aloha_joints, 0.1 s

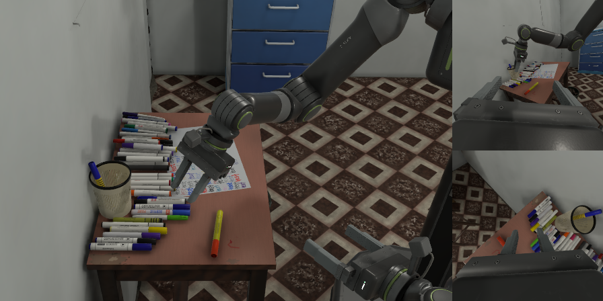R joints 29 24 87 11 -87 -5, 645 -385 942, 47 -19 -86, 8 -96 26, 39. L joints 41 -1 54 89 -87 75, 596 -50 1013, -12 -99 -7, -94 13 -31, 110. Torso joints 783. Camera 1169 219 1690, -57 -53 -62, -69 72 2
[0.719, -0.010, 0.945, 1.550, -1.521, 1.316, 1.00, 0.503, 0.423, 1.520, 0.199, -1.527, -0.090, 0.36, 0.783]

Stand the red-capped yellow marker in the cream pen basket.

[0.719, -0.010, 0.945, 1.549, -1.521, 1.317, 1.00, 0.583, 0.370, 1.409, 0.226, -1.678, -0.286, 0.36, 0.783]
